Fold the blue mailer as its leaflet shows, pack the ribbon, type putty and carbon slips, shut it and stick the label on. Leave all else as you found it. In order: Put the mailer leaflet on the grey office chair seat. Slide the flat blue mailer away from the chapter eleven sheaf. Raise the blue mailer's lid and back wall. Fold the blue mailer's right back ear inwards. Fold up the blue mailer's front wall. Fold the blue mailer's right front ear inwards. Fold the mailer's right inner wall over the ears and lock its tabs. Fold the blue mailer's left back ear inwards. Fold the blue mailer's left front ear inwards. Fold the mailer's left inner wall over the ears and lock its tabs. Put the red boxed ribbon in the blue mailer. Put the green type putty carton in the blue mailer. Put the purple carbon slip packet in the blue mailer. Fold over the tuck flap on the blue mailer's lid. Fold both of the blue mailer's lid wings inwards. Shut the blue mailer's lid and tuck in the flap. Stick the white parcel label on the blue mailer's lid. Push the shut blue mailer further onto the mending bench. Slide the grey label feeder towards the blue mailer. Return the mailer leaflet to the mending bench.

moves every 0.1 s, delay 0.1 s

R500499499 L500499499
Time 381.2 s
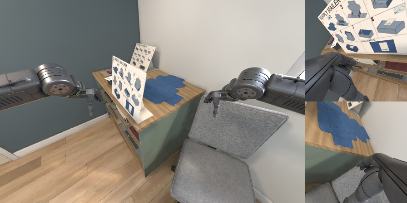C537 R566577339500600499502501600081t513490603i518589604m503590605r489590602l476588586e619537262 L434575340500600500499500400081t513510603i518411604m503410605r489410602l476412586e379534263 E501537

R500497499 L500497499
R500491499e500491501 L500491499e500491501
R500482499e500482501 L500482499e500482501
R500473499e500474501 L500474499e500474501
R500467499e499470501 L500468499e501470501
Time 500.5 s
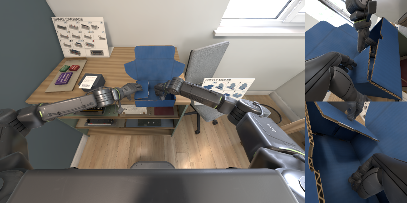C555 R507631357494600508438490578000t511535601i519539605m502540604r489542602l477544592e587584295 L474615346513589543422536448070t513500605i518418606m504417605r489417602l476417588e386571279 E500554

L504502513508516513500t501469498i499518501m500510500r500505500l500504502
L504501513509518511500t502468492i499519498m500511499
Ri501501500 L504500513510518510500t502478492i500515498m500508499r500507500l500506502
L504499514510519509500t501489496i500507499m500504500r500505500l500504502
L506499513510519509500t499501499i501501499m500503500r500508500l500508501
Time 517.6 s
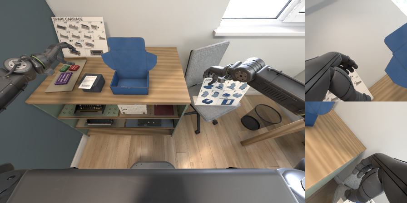C555 R576598357495599516474483595036t513515604i518563605m503563605r489563602l477565591e622561263 L392568377530561574492578438062t513498604i518424605m503423605r489423602l477422591e373565257 E500554

L443487514510466485500e505516504
L439506508500464485500e505516504
L440527501489465485500e506518504
L446540496479468484500e508520507
L456546492471474485500e512523513
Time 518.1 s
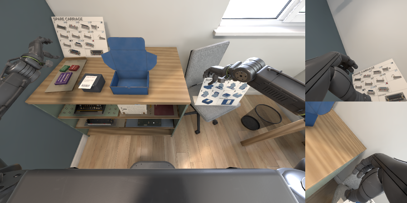C555 R576598357495599516474483595036t513515604i518563605m503563605r489563602l477565591e622561263 L366571381502559581539574445062t513498604i518424605m503423605r489423602l477422591e375571258 E500554

L467548487466483491500e513522515
L476547481463493500500e513519514
L484544475463502506500e511516512
L491539472465510508500e509512510
L497534471468515506500e508510509
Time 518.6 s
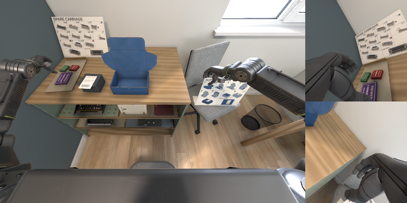C555 R576598357495599516474483595036t513515604i518563605m503563605r489563602l477565591e622561263 L355592371495591541547539421062t513498604i518424605m503423605r489423602l477422591e380579262 E500554

L503529473472519504500e507507508
L507524476477520502500e506506508
L508519479482520501500e505505506
L509514483487518500500e505504505
L507509487491514500500e504503504
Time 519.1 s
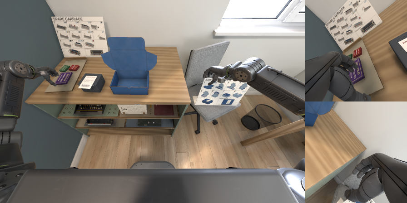C555 R576598357496599516474483595036t513515604i518563605m503563605r489563602l477565591e622561263 L357603361499599510521511403062t513498604i518424605m503423605r489423602l477422591e382581264 E500554

L506505491494510500500e503502504
L503503494
hold
hold
hold
B500501499
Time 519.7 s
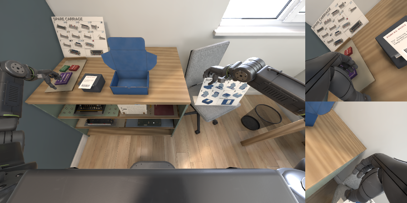C555 R576598357496599516474483595036t513515604i518563605m503563605r489563602l477565591e622561263 L358605358499600505512505401062t513498604i518424605m503423605r489423602l477422591e383582265 E500554

B502508496
B506518490
L498501500 B509530483
B512541477
B515549473
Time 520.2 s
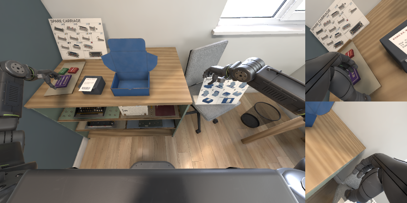C555 R575598358495599516474483595036t513515604i518563605m503563605r489563602l477565591e621561263 L358604359499600505512505401062t513498604i518424605m503423605r489423602l477422591e382582265 E500554

B518555469
B519559467
B520562465
B520561465
B519559467
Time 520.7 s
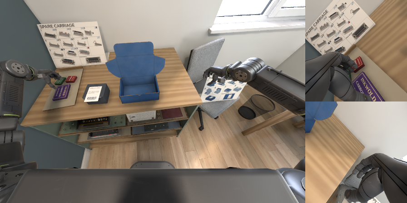C555 R576598357496599516474483595036t513515604i518563605m503563605r489563602l477565591e622561263 L358605359499600505512505401062t513498604i518424605m503423605r489423602l477422591e383582265 E500554

B517554470
B515548473
B512539478
B508529484
B505517490
